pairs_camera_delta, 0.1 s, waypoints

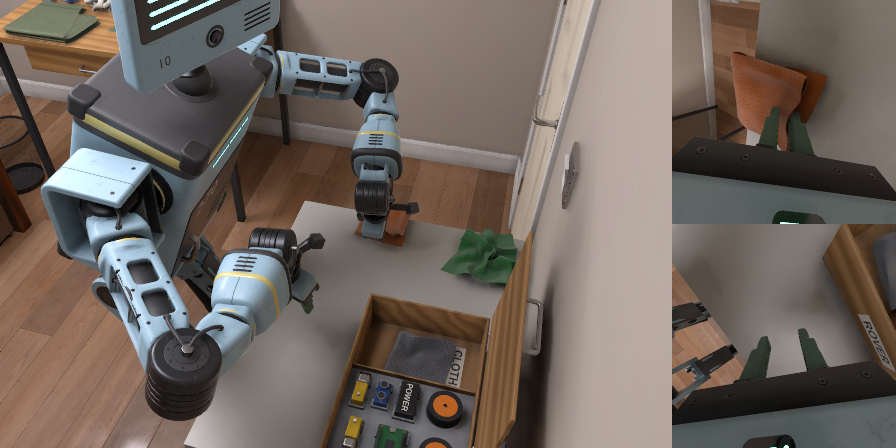R -76 157 1261, 17 56 81, 81 40 -44, 40. L 111 12 1548, 16 33 93, -24 93 -29, 14. Base. Camera 1096, -2 -73 -69

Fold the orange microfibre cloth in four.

R: position x=+1 y=+0 z=+0 rotation rx=-0.3 ry=+0.1 rz=-0.3 | L: position x=-3 y=+4 z=-11 rotation rx=-0.1 ry=-0.1 rz=+0.0 grip=+1 | base forward=+0 left=+0 turn_left=+0.0
